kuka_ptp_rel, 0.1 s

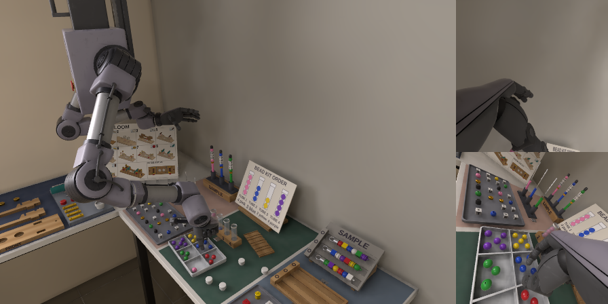R joints -38 37 110 61 -46 -61, 207 -355 802, -2 -6 -100, 56 83 -6, 9, tips 15 29 124, 22 63 126, 5 43 74, -11 40 66, -27 38 59. L joints -37 6 140 77 -29 -4, 344 107 1104, 40 -89 -22, -88 -30 -37, 96, tips 15 12 123, 26 -105 124, 5 -106 125, -16 -106 121, -40 -102 103. Torso joints 585. Base. Camera -98 -1221 1560, 39 82 -41, 90 -44 -3

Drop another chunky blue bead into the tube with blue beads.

R: PTP_REL {A1 0.03, A2 0.20, A3 -0.24, A4 1.51, A5 0.42, A6 -1.02}
R: GRIP(9.2)
